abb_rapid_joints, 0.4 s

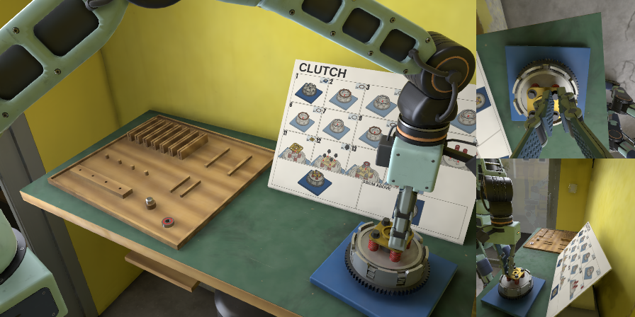R joints 34 51 -4 70 4 60 -147, 526 -370 130, 0 0 -100, -95 -31 0, 9. Torso joints 400. Base. Camera 8 -545 610, 59 60 -54, 69 -72 -6
MoveAbsJ [34.3,50.6,-4.4,69.8,4.1,59.8,-147.1], vmax, fine, tool0;
g_MoveTo 9.2;
Set_torso [400.1];
Set_base [0.0,0.0,0.0];

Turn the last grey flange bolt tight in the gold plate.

MoveAbsJ [30.4,50.9,-10.9,69.9,9.4,60.1,-121.7], vmax, fine, tool0;
g_MoveTo 6.2;
Set_base [-0.1,0.1,0.0];
